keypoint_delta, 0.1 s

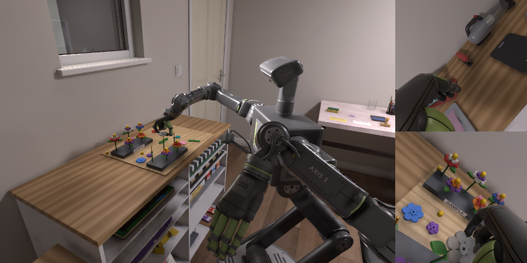R -174 499 1102, -2 100 0, -88 -1 48, 25, tips 16 20 106, 16 75 108, 6 45 63, -10 43 56, -22 42 50. L 76 401 380, 0 100 0, 70 0 71, 96, tips 15 12 123, 21 -106 124, 4 -106 125, -13 -107 122, -28 -104 102. Base. Camera 637, 0 40 92, 100 -1 0

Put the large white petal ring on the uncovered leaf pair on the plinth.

R501500500485500507512501493t500505499i501493498m500500500r500500500l501499501 B500500500
